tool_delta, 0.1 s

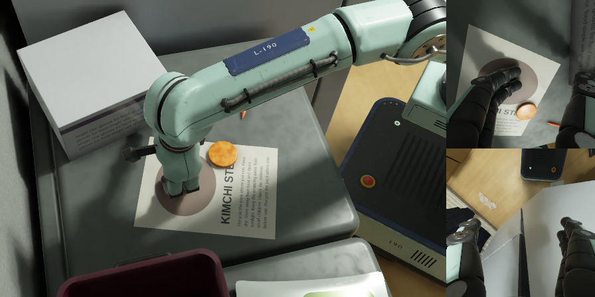R 452 656 1321, 0 100 0, -50 0 -86, 152, tips 0 -92 177, 15 90 178, -15 90 178. L -49 882 494, -8 98 19, -36 -21 91, 99, tips 0 113 165, 15 -8 177, -15 -8 176. Camera 1810, 4 85 53, 100 -5 0

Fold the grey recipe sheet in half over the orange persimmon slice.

R500500500 L500500503500500500489t500484510i500497501m500497501
